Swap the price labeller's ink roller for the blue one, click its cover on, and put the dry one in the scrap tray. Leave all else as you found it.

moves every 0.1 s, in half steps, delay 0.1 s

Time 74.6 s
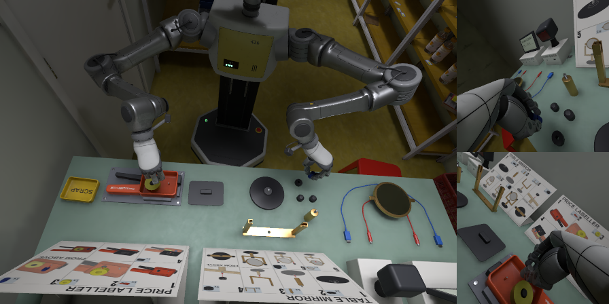C559 R457697340502600492525491403005t516538634i526561636m506558635r489547560e398674438 L595700349507600495415509552009t516464634i526441635m507438635r489454560e651631398

R396504467500530500500t501515495 L394498498500532500500t501483495
R398504466498530501500t501517494i497487495m500495497 L395500500500532500500t501483495e434502459
R399504468498530501500t501519493m500494497 L397500499499534503500t501482494e432500464
R398504466499532503500t501519493 L397498499499534503500t501482494
R400504465499532503500t501518494 L397498499501532502500t501482494
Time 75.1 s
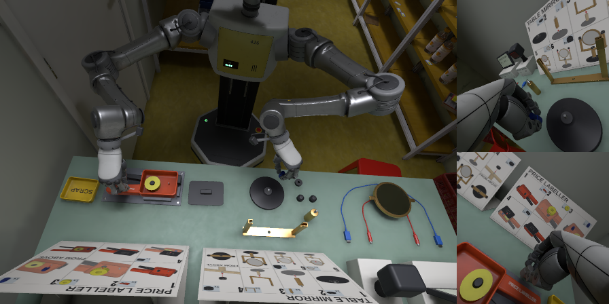C559 R429698331501600492497492400005t517538634i526561636m507558635r489547560e396672440 L566700347506600493435509576009t516464634i526441635m507438635r489454560e634632387

R405504467498528501500t501518494 L397500499500532500500t501482494
R411504471498526501500t501518494i497486495 L397500499498532501500t501482494e432508475
R429502477499522503500t501518494 L399498498499532503500t501482494e435502480
R452500484499516503500t501518494 L399498498499534503500t501482494e434506483
R476498491499510503500t501518494 L400500500501534502500t501482494e433508486
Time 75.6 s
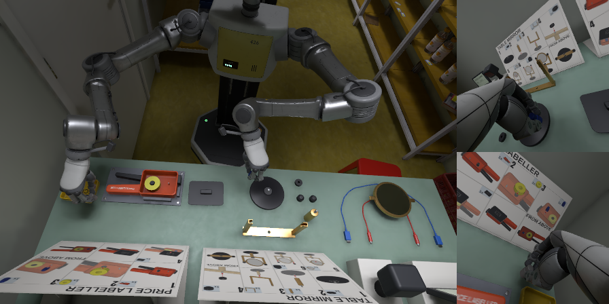C559 R405700322499600492474492404005t517538634i527560636m507558635r489547560e398671437 L538700346505600492461509591009t516464634i526441635m507438635r489454560e614633379

R492498497t501518494 L399498498501532502500t501482494e433510488
Rt501518494 L399498498499532503500t501482494e432512490
R503498503t501518494 L399498498499534503500t501482494e436512493
Rt501518494 L399498498499534503500t501482494e435512496
Rt501518493 L399498498499532503500t501482494e434512498
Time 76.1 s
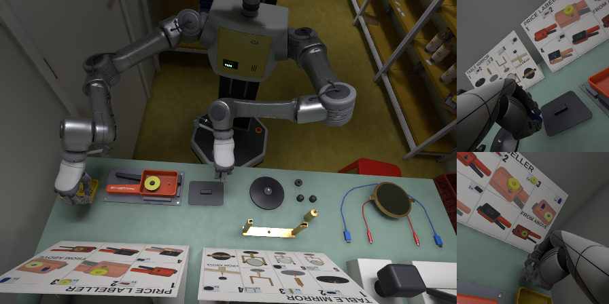C559 R403700321498600492471492405005t517538634i527560636m507558635r489547560e399671436 L509700346503600492491508599009t516464634i526441635m507438635r489454560e596634376

Rt501518493 L398498496499532503500t501482494e435516500
Rt501518493m500494497 L398498496499534503500t501482494e438514503
Rt501518494 L399498498499534503500t501482494e437514506
Rt501518494 L399496498497532503500t501482494e436516508
Rt501518494 L404504496498530505500t501482494e439522509
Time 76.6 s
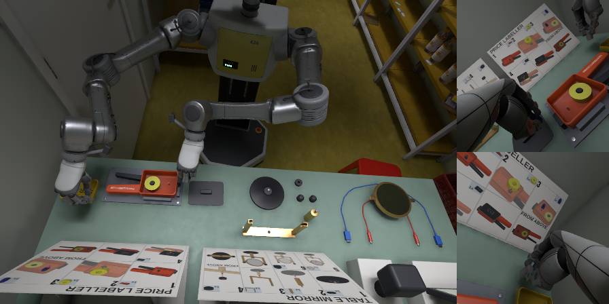C559 R403700321498600492471492405005t517538634i527560636m507558635r489547560e399671436 L480701345500600492521508597009t516464634i526441635m507438635r489453560e577637377

Rt501518494 L415518495500528504500t501482494
Rt501518494m499495497 L440534498499520503500t501482494
Rt501518494 L476544500499510503500t501482494
Rt501518494i495486494 L497544499t501482494
Rt501518494 L506532499t501482494
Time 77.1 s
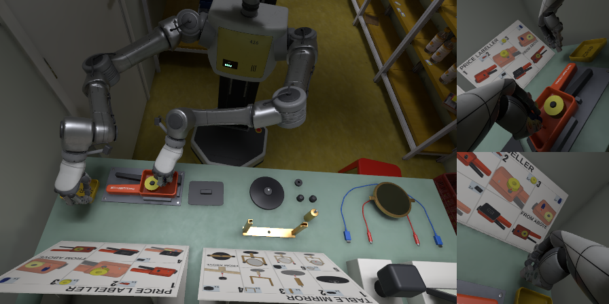C559 R403700321498600492471492405005t517538634i527561636m507558635r489547560e399671436 L464709344498600492538508592009t516464634i526441635m507438635r489453560e564643379

Rt501518494 L504518500t501482494
Rt501518494 L503508501t501482494
Rt501518494 Lt501482494
Rt500513496i498488496m500498499 Lt501482494
Rt500513496 Lt501482494
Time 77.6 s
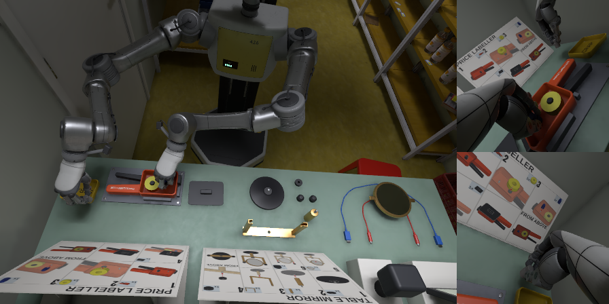C559 R403700321498600492471492405005t516538634i525561636m507558635r489547560e399671436 L464713344497600492538508592009t516464634i526441635m507438635r489453560e564648379

Rt500513496 Lt501482494
Rt500513496 Lt501482494
Rt500513496 Lt501482494
Rt500513496 Lt501482494
Rt500513496 Lt501482494
Rt500513496 Lt501482494
R505496502t500514495i498487495 L505498502t501482494
Rt500514495 Lt501482494
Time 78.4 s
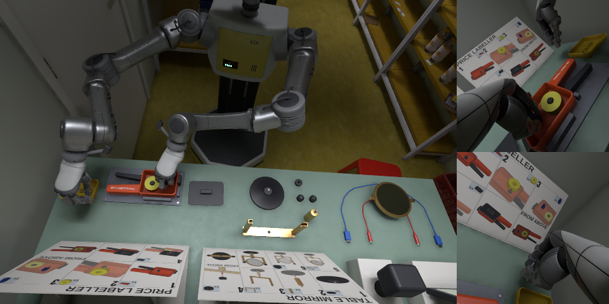C559 R403700321498600492471492405006t516538634i526561637m507558635r489547560e399671436 L464713344497600492538508592009t516464634i526441635m507438635r489453560e564648379

Rt500514495i497487495m500497499 Lt501482494
Rt500515495 Lt501482494
Rt500515495i496487495 Lt501482494
Rt500516495 Lt501482494
Rt500516495 L504498500t501482494
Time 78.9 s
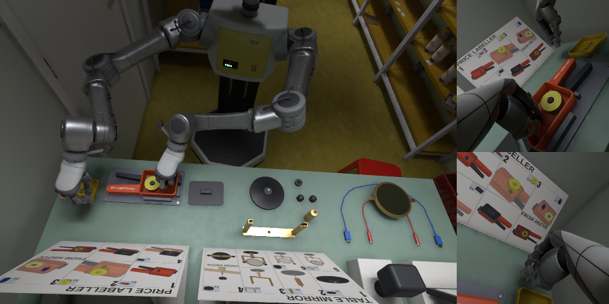C559 R403700321498600492471492405005t516538634i526561636m507558635r489547560e399671436 L464713344497600492538508592009t516464634i526441635m507438635r489453560e564648379

Rt500516494 L509500500t501482494
Rt500517494i496486494m500496498 L509504500t501482494
Rt500517494 L504506500t501482494
Rt500517494 L503508501t501482494e490504502
Rt500518494i497485494 L501508502t501482494
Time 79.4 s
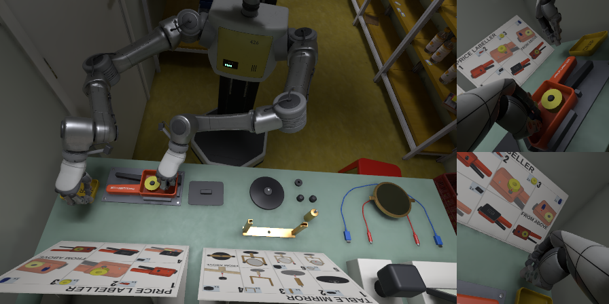C559 R403700321498600492471492405005t517538634i526561636m507558635r489547560e399671436 L465714343497600492538508592009t516464634i526441635m507438635r489453560e565648378

Rt500518494 L501508502t501482494
Rt500517494 L503508503t501482494
Rt500517494 L503508503t501482494
Rt500518494 L503508501t501482494
Rt500518494 Lt501482494
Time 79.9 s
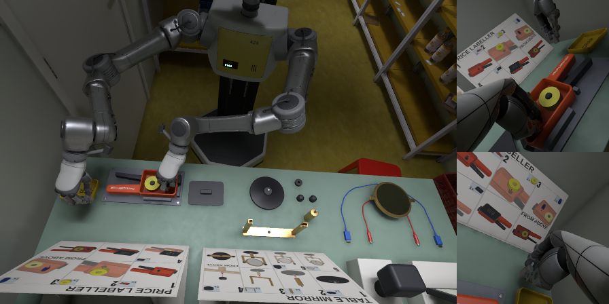C559 R403700321498600492471492405005t517538634i527560636m507558635r489547560e399671436 L465717344497600492538508592009t516464634i526441635m507438635r489453560e565649378

Rt500518494 Lt501482494
Rt500518494 Lt501482494
Rt500518494 Lt501482494
Rt500518494 Lt500486496i498507498m500506497
Rt500518494i495485494 Lt500495499i499502499m500502499
Rt500518494 L503498503500498500500t500501500i500499500m500499500
